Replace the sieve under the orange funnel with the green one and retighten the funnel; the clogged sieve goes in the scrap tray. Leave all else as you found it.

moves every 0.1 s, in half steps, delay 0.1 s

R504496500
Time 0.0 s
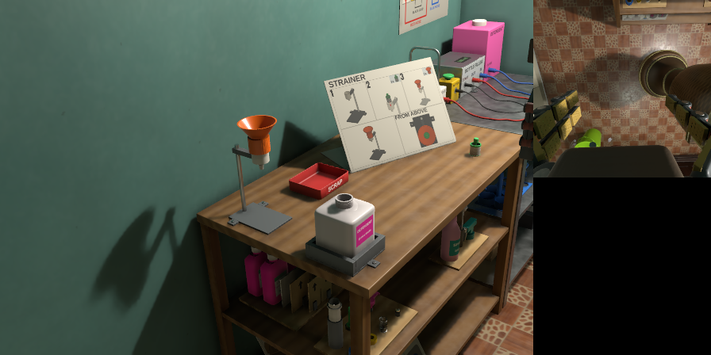C527 R601592442500600500567500574132e686482487

B503502500
B511505500
B521510500
R495500504 B529515500
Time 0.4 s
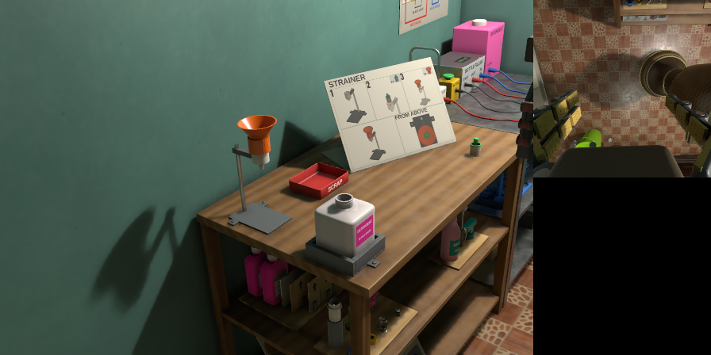C527 R597592443499600500567500574132e681482488

B536519500
B540521501
B540521501
B538519500
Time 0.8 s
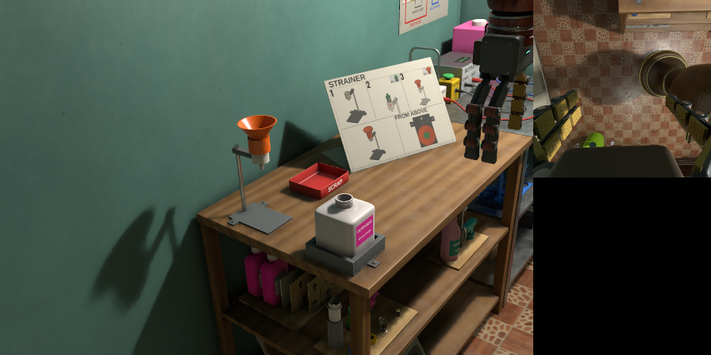C527 R575593448500600500567500574132e663482493

B533516500
B524513500
B514508500
hold
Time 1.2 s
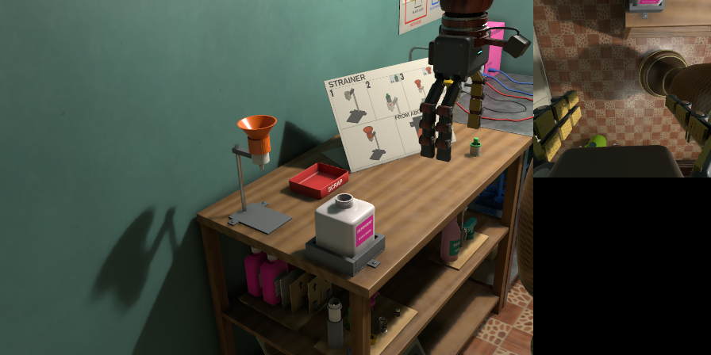C527 R566592451500600500567500574132e652481496

hold
hold
hold
hold
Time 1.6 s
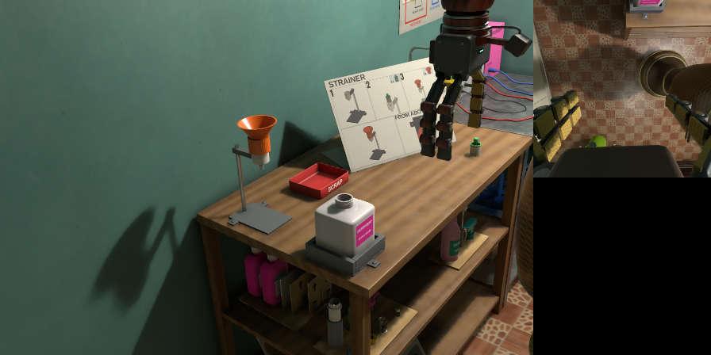C527 R567592451500600500567500574132e651481496

hold
hold
hold
hold
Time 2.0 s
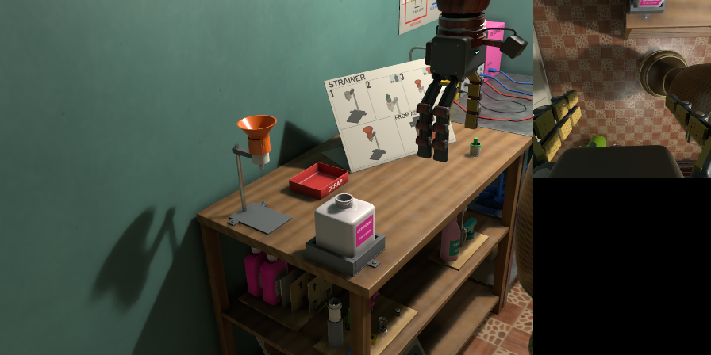C527 R566592451500600500567500574132e651481496

hold
R484498523500506500486
R466500550500514500500
R447502575500534500500
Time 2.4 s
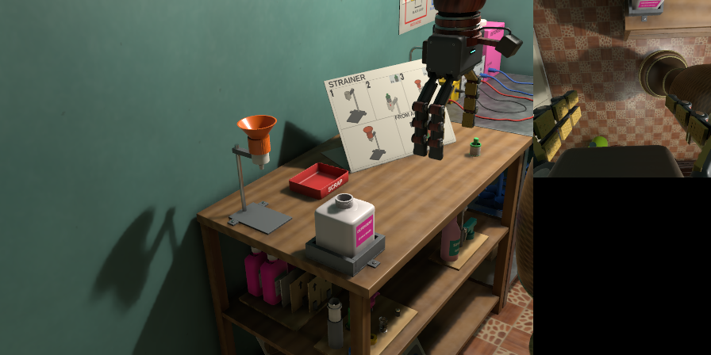C527 R563592456500600500570500571132e649482497

R435502592502554501500
R431502598502564501500
R431502598502566501500
R431502598503568502500
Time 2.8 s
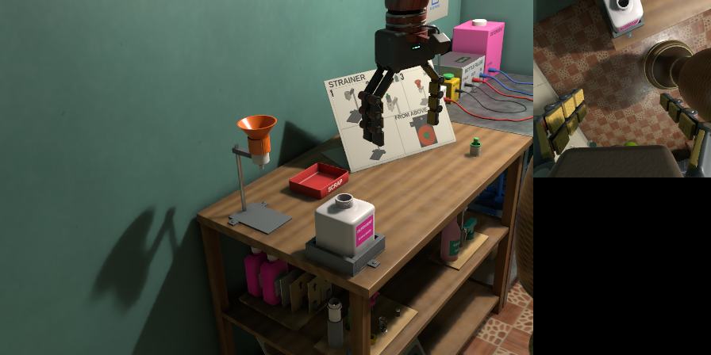C527 R547594477501600499594499533118e641484500

R431504598503568502500
R429504597503566502500
R428504599503566502500
R428504599502568504500
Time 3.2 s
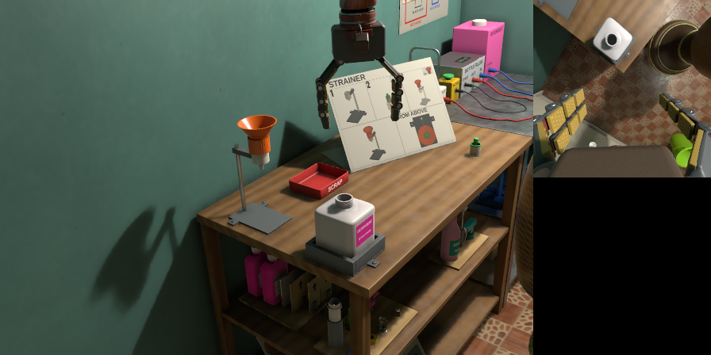C527 R531595498501600499598499482118e628488505

R430506600502568504500
R431506598503568502500
R429508597502568501500
R429508597502566501500
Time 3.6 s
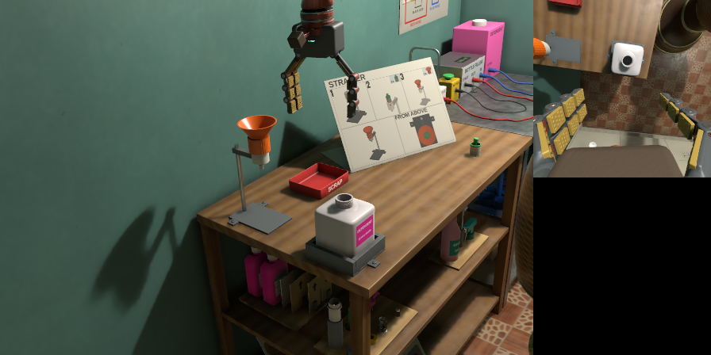C527 R515597520501600499576499436118e614495513

R429510597503566502500
R429512597502568504500
R429514597502568504500
R431516598503568502500
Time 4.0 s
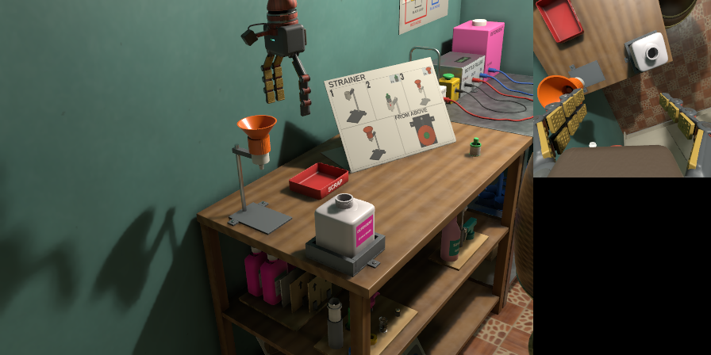C527 R498601545501600499529499404118e600506523

R433520595503564502500
R440526583501552503500
R451528568501538503500
R469526545503520502500
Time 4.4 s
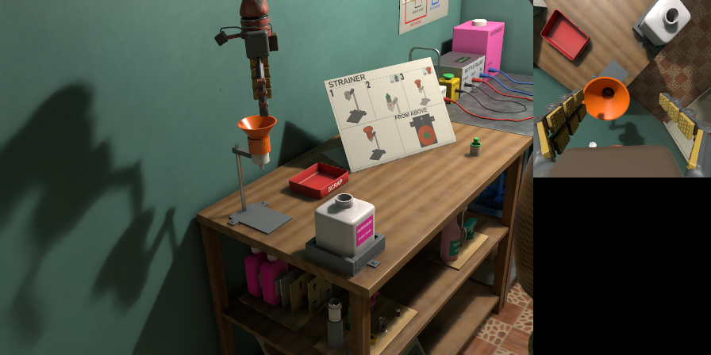C527 R486607561501600499496499400118e587523533

R484522523503508502500
R496510507
R502500501501500503500
hold
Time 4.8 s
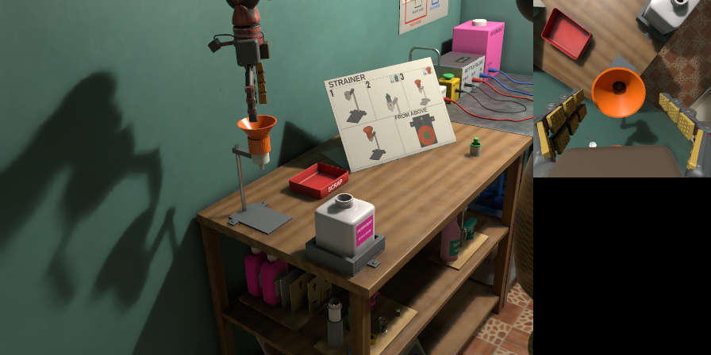C527 R484610564500600500492500400118e584526534

hold
hold
hold
R505494499
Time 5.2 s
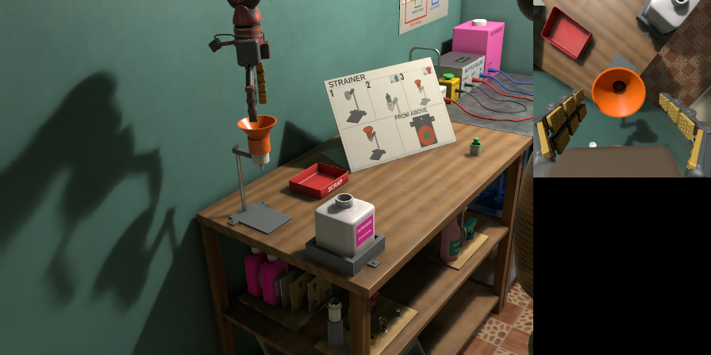C527 R483610564500600500492500400118e584526534

hold
R507494500
hold
hold
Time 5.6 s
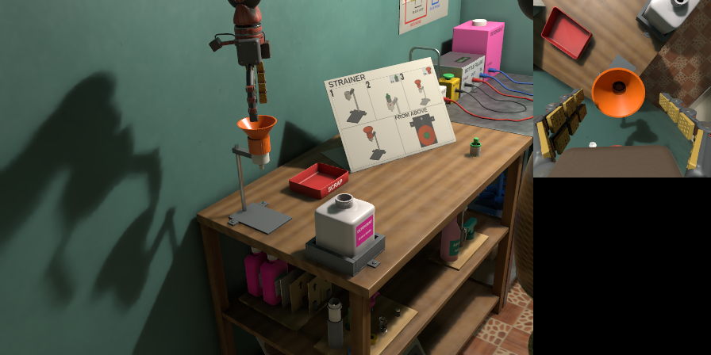C527 R484610564500600500492500400118e585526534

hold
R502508508
R502520513
R501526510
R502524504
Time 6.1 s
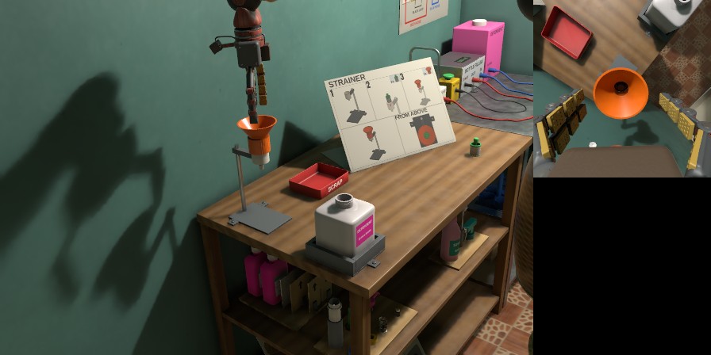C527 R484613566500600500492500400118e583528535

R504520498
R505514499
R505504499
R504498500
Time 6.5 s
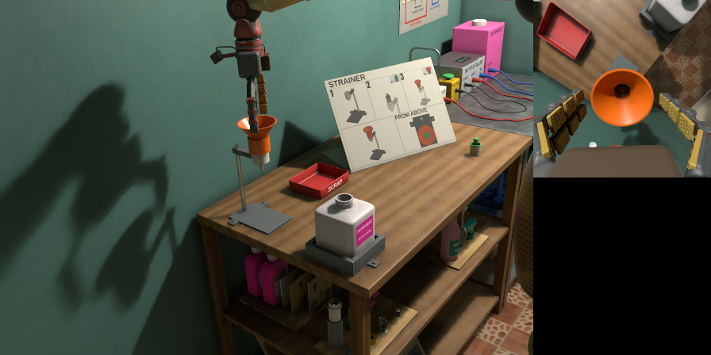C527 R483618566500600500492500400118e583529536

hold
R504496500500500500472
hold
hold
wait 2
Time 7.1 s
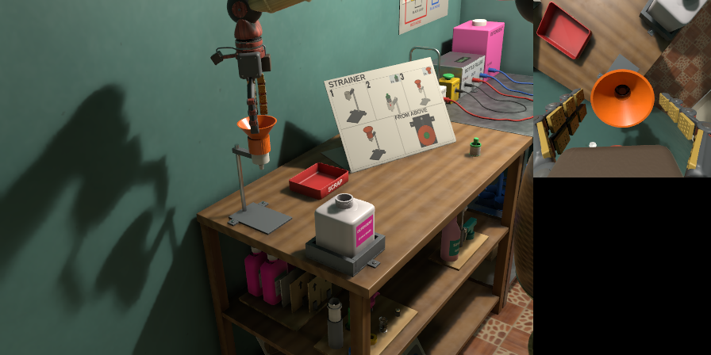C527 R483618566500600500492500400114e583529536

hold
hold
hold
hold
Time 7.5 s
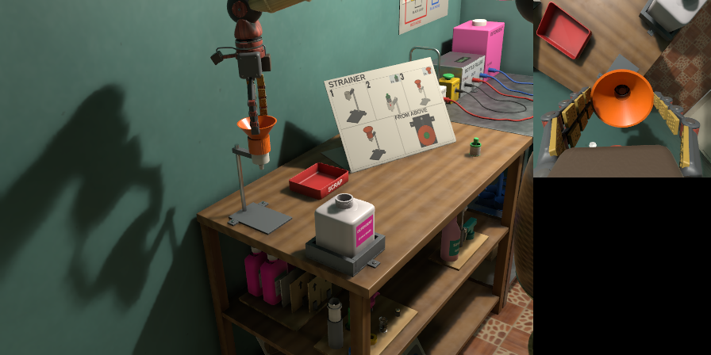C527 R483618566500600500492500400098e583529536

hold
hold
R504498500500500500504
hold
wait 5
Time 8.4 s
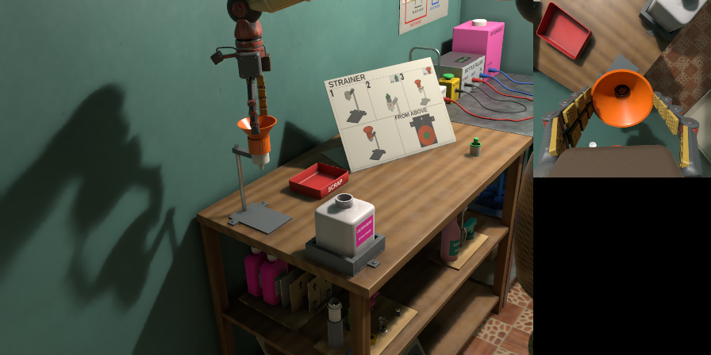C527 R483618566500600500492500400097e583529536

hold
hold
R504498500500452500500
R504498500500406500500
R504498500500390500500
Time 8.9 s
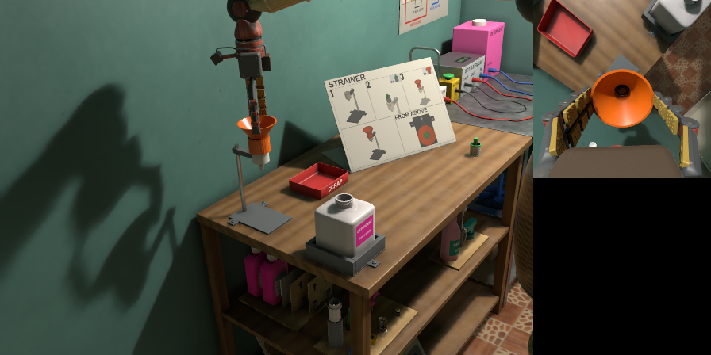C527 R483618566500600500516500401097e583529536

R504498500500390500500
R504498500498390499500
R504498500498390499500
R504498500498390499500
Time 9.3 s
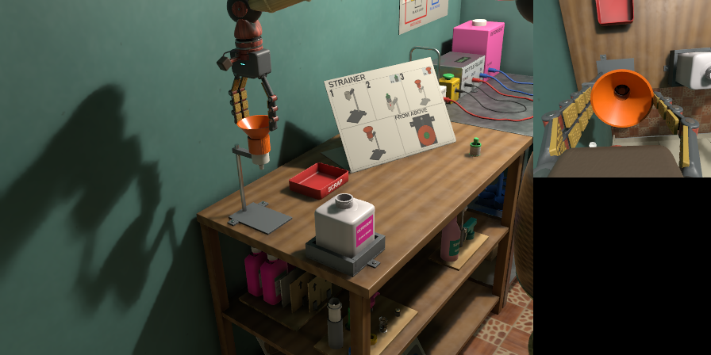C527 R483618566500600501589500455097e583529535

R504498500498390499500
R505498499498390499500
R505498499498390499500
R505498499498392499500
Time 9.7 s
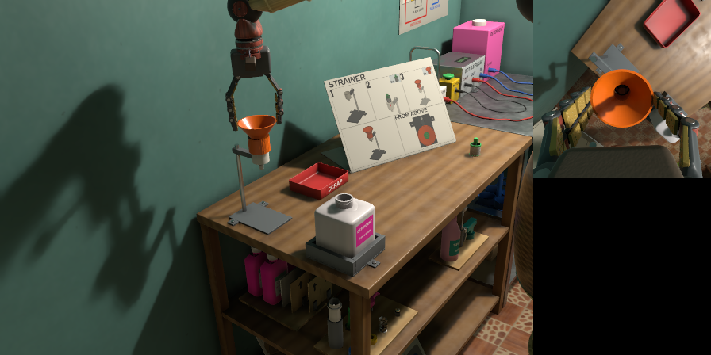C527 R483618566499600500593500537097e583529535

R505498499499392497500
R505498499499390497500
R505498499501390498500
R505498499500392500500
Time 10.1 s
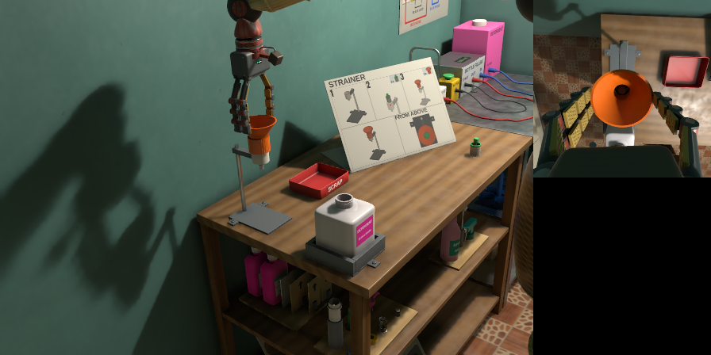C527 R483618566500600500544500590097e583529536

R506498501500392500500
R506498501501390498500
R506498501501390498500
R506498501500392500500
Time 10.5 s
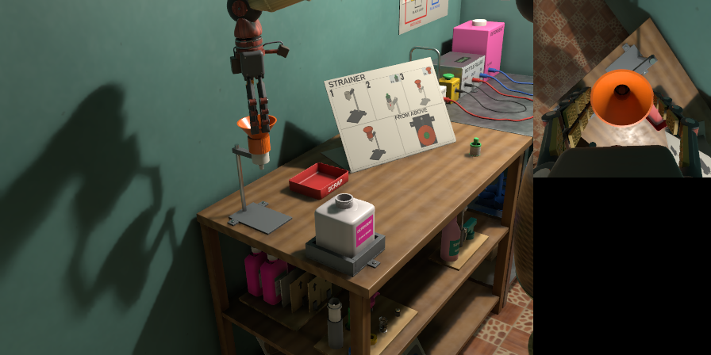C527 R483617565500600500463500593097e583529536

R506498501500392500500
R506498501500390500500
R506498501500390500500
R504498500500392500500
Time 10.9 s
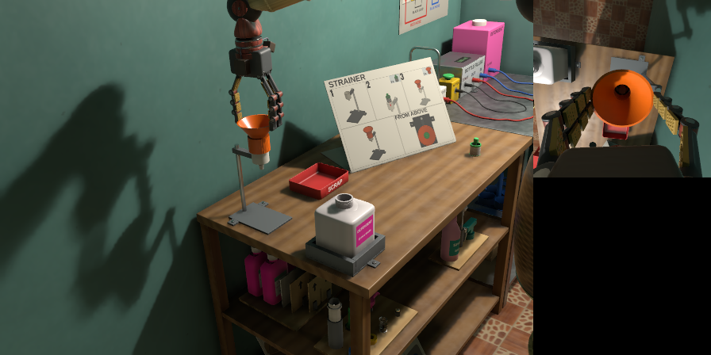C527 R483617565500600500406500535097e583529536

R504498500500392500500
R504498500500390500500
R503498502500390500500
R503498502500392500500
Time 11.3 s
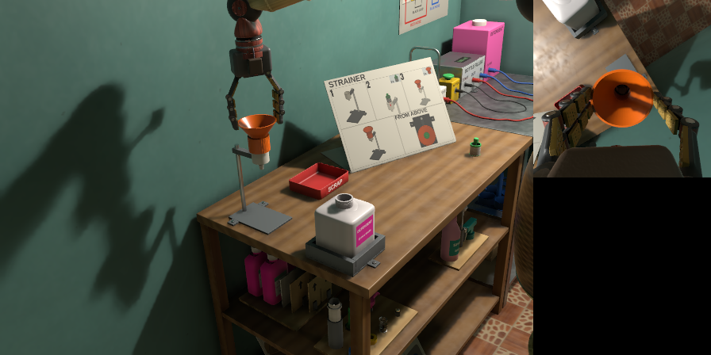C527 R483617565500600500411500454097e583529536

R503498502500398500514
R503498502500436500500
hold
hold
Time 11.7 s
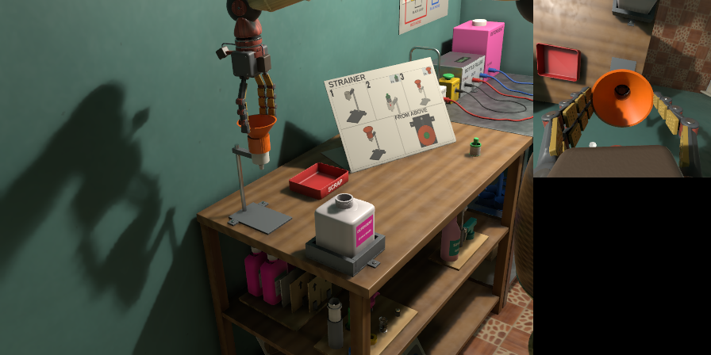C527 R483617565500600499453500412098e583530536

hold
hold
hold
hold
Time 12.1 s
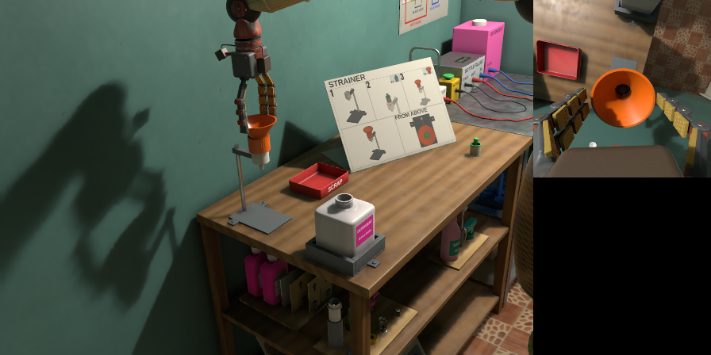C527 R483618566500600500452500412111e583529536

R505494499502508501500
R504496500502546501500
R503496499500586500500
R504496500500606500500
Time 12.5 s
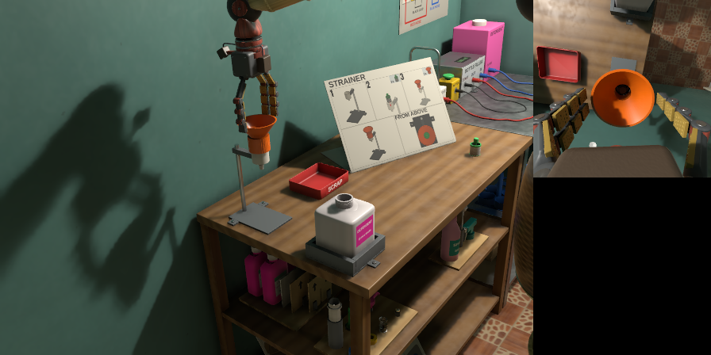C527 R483617566500600500432500426111e583529536

R504496500500610500500
R504496500500610500500
R504496500502610501500
R503496499502608501500
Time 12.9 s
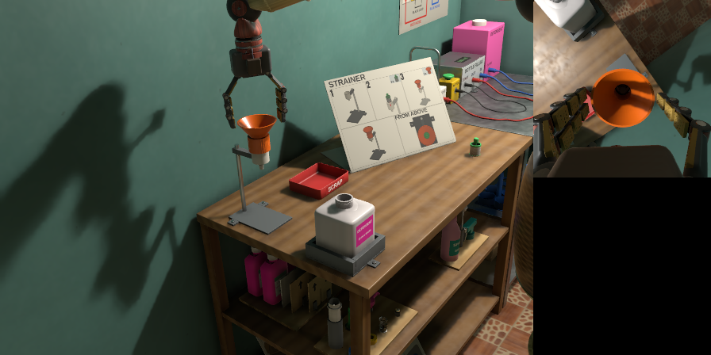C527 R483617566500600500400500501111e583529536

R504496498500608500500
R504496500500608500500
R503496502500610500500
R504496500500610500500
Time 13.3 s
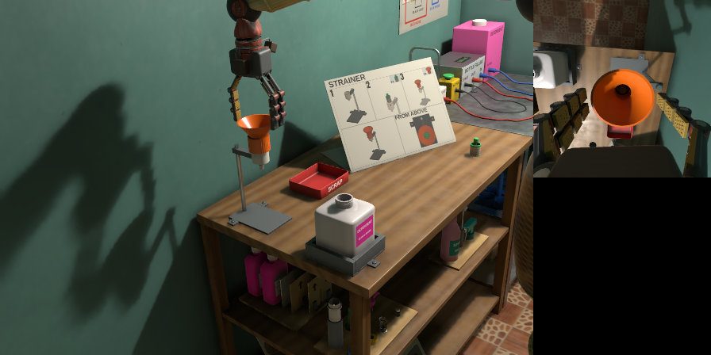C527 R483617566500600500442500581111e583529536

R505496499500608500500
R505494499502608501500
R504496500502608501500
R503496499500608500500
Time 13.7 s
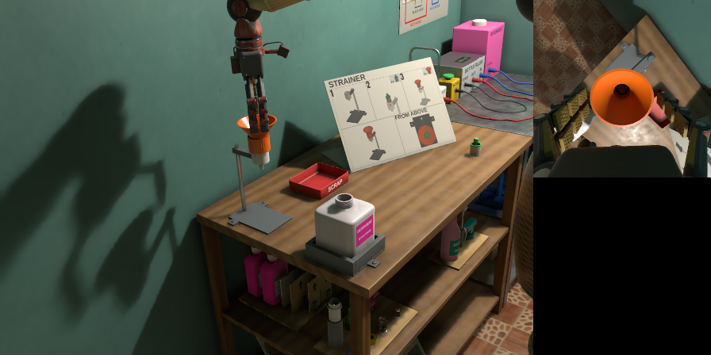C527 R483617566500600500521500598111e583529535

R504498500500610500500
R504496500500610500500
R504496500500608500500
R504494500500608500500
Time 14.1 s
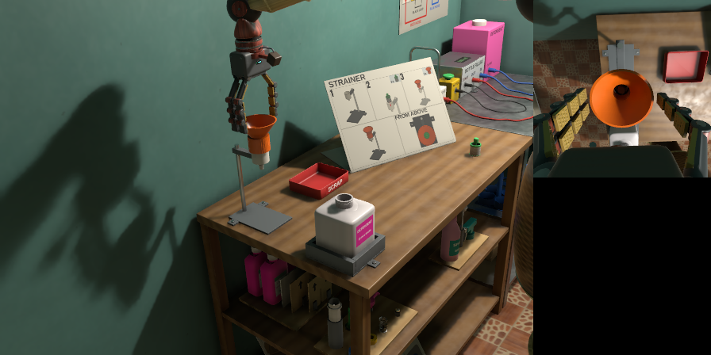C527 R483617566500600500581500558111e583529536

R504496500500608500500
R503496499502608501500
R503496499502610501500
R504496498500610500500
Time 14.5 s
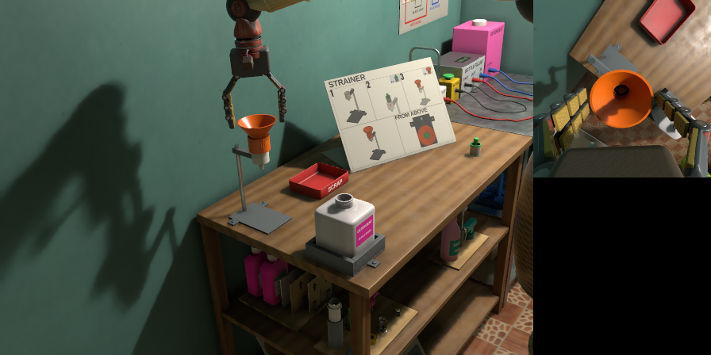C527 R483617566500600500595500468111e583530535

R504496500499608502500
R504496500502608501500
R504494500502608501500
R504496498500608500500
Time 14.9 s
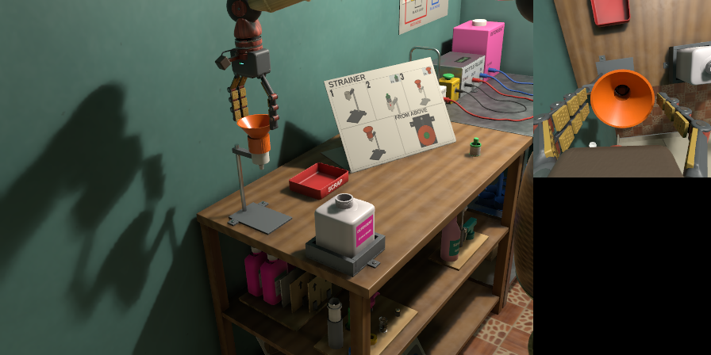C527 R483617566500600500540500408111e583529535

R504496500500602500500
R504496500500562500500
R504496500502520501500
hold
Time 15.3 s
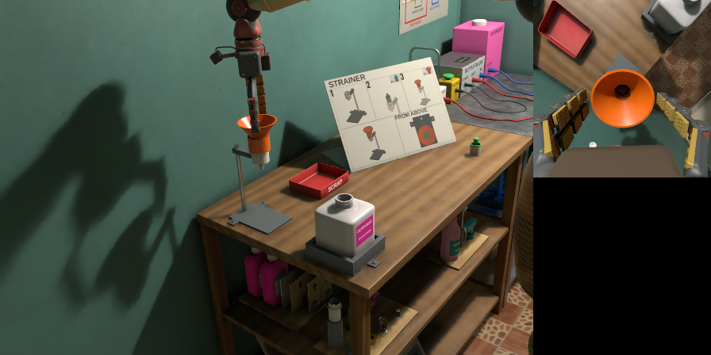C527 R483617566501600500492500400111e583529535

R504496498499500502479
hold
hold
hold
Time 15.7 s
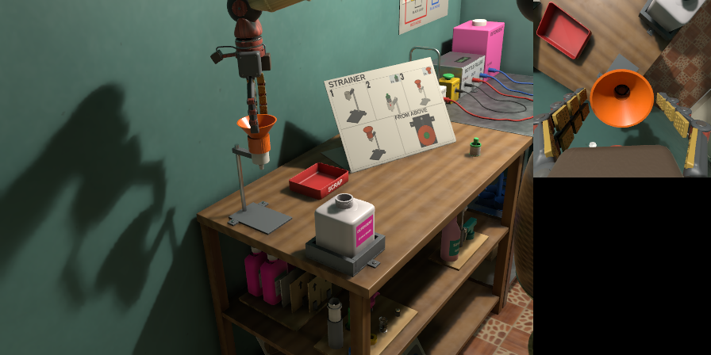C527 R483617565500600500492500400111e583529536

R504496500
hold
hold
hold
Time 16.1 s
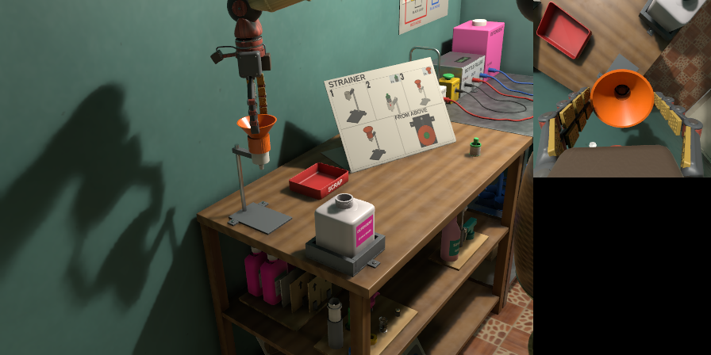C527 R483617565500600500492500400098e583529536

hold
hold
hold
hold
R504496500500454500500
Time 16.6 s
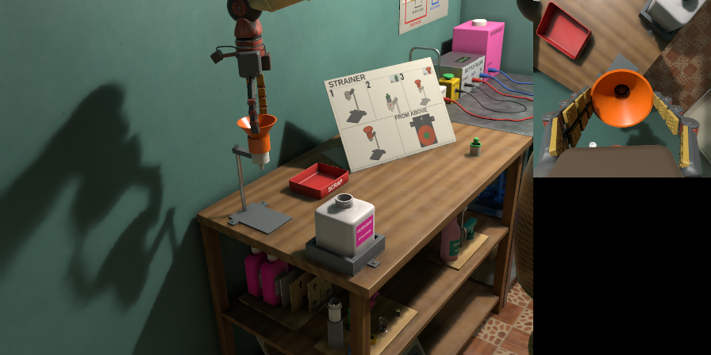C527 R483617565500600500492500400097e583529536

R504496500500406500500
R504496500500390500500
R504496500500392500500
R504496500500392500500
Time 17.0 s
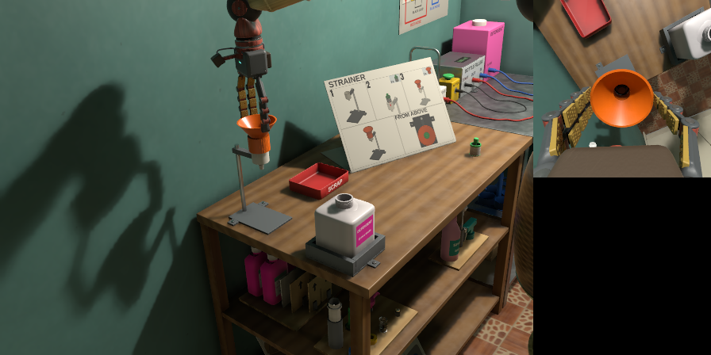C527 R483617565500600500564500423097e583529535

R504496500500390500500
R504496500500390500500
R504496500498392499500
R504496500498392499500
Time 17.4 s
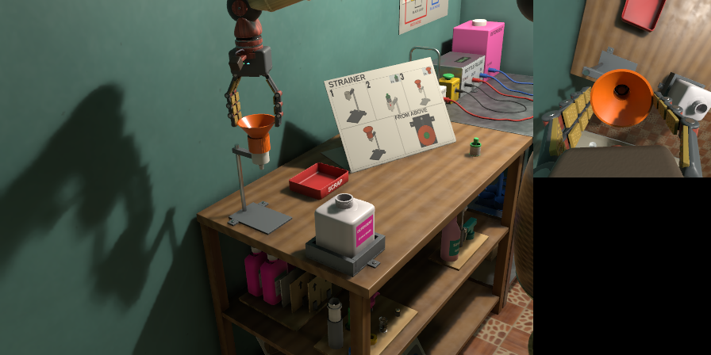C527 R483617566500600500600500496097e583529535

R504496500498390499500
R504496500498390499500
R504496500498392499500
R504496500500392500500
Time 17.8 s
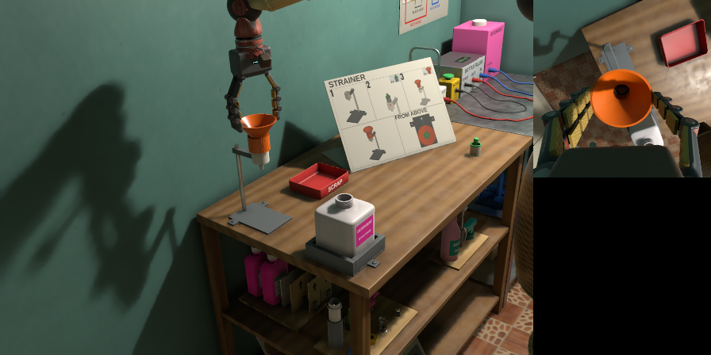C527 R483617566500600500570500571097e583529536

R504496500500390500500
R505496499500390500500
R505496499500392500500
R505496499500392500500
